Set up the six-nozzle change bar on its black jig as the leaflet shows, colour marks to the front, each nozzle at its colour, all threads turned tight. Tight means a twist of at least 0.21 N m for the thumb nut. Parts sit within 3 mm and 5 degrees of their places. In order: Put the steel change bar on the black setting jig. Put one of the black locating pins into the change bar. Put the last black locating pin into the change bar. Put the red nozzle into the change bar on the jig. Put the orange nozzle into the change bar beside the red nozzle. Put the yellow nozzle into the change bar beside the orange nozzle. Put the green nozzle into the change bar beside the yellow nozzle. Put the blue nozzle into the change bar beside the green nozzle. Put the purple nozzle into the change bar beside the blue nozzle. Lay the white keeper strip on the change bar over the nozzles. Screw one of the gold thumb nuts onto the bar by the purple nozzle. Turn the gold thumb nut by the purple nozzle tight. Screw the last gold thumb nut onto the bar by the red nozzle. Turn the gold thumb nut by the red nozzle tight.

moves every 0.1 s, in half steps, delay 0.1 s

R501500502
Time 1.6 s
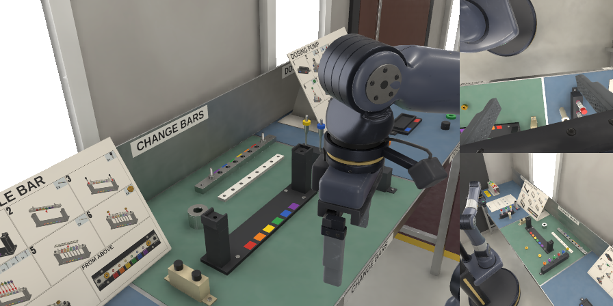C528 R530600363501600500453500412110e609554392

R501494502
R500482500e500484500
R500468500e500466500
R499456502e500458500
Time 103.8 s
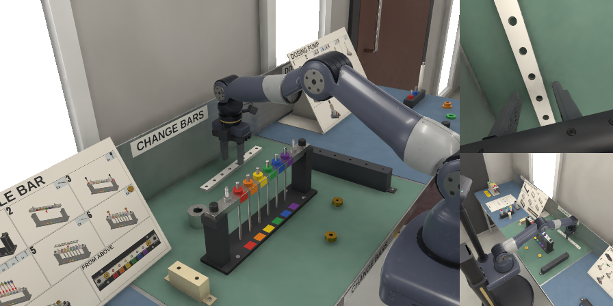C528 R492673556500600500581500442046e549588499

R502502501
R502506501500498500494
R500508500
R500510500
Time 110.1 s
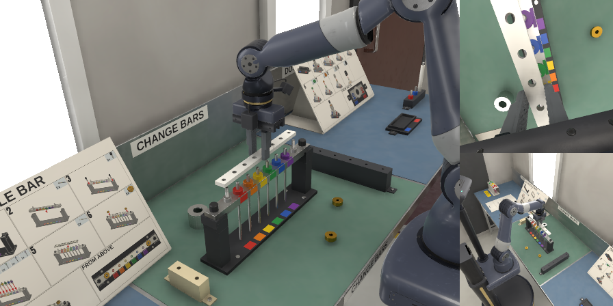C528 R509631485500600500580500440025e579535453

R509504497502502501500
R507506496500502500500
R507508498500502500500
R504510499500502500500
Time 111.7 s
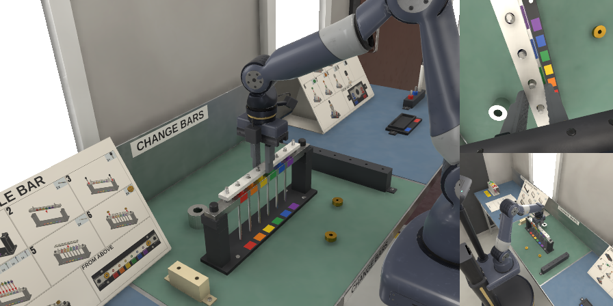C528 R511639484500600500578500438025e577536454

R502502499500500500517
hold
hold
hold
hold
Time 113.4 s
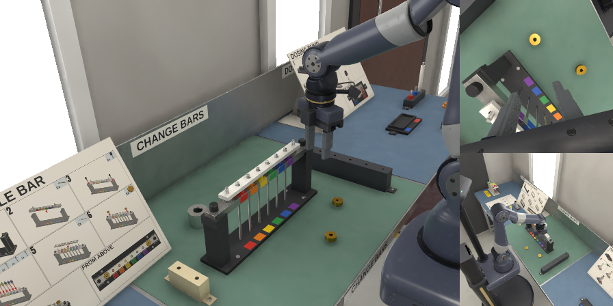C528 R547639497499600500549500413048e597530449

R562600523501536498500
R542606514501532498500
R524600509500526500503
R511578505500516500500
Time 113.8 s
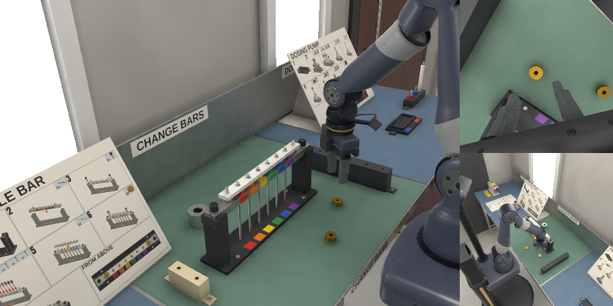C528 R559660501500600500525500403048e592533460

R504554501502506501500
R500532500502502501500
R500516500
R500506500
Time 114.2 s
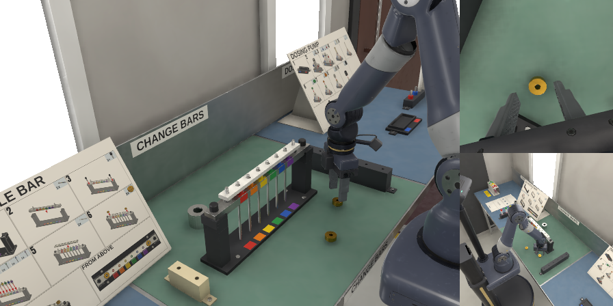C528 R560671501500600500520500402051e585538469

hold
hold
R502500501500500500495
R502504499
R502506499500500500493
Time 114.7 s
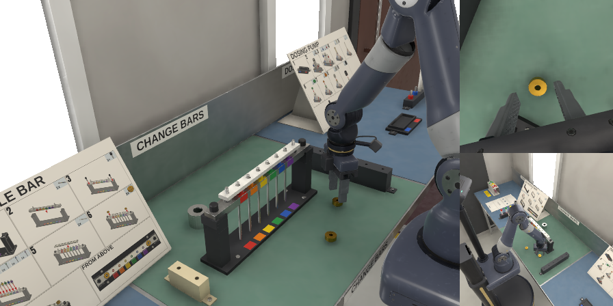C528 R560672501500600500520500402048e585538470

R501508498
R501510498
R501510498
R502510499
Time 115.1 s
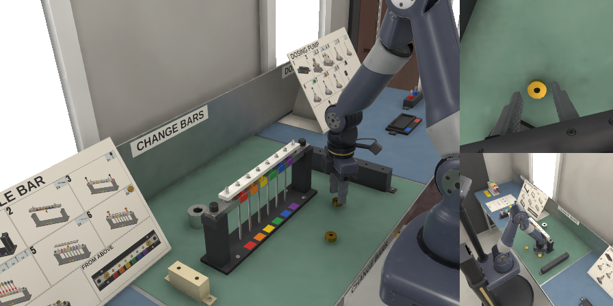C528 R560674501500600500520500402041e583539472

R502510499
R502510501
R500510500
R500510500
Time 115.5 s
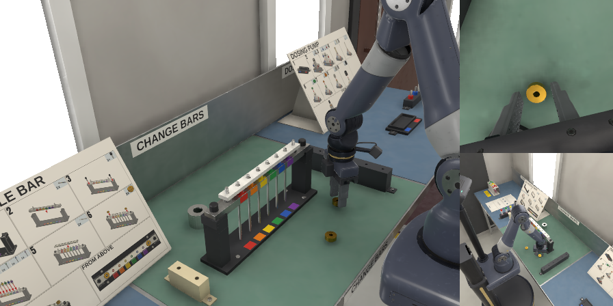C528 R560676501500600500520500402041e582540473

R500508500
R502506501
R502504501
R500504500
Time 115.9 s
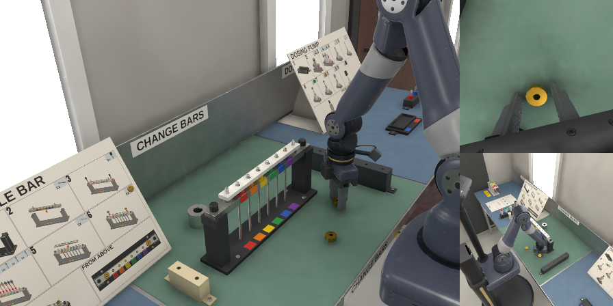C528 R560678501500600500520500402041e581541475

hold
hold
R502498499500500500460
R502498499500500500460
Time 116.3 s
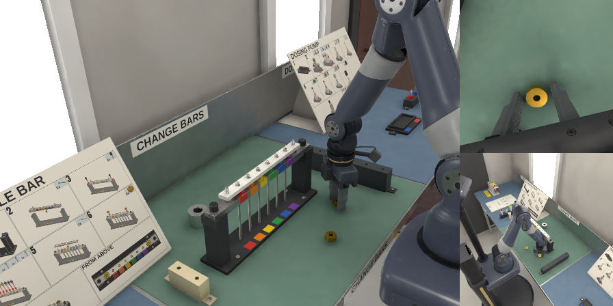C528 R560679501500600500520500402041e580542475

R500498500500500500461
R500500500
hold
hold
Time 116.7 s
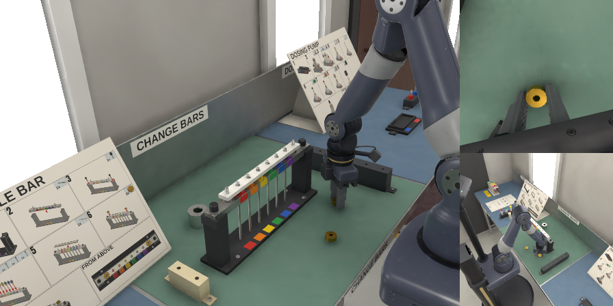C528 R560679501500600500520500402027e580542475

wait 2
R502486501
R502466501
R500438500
R496412499
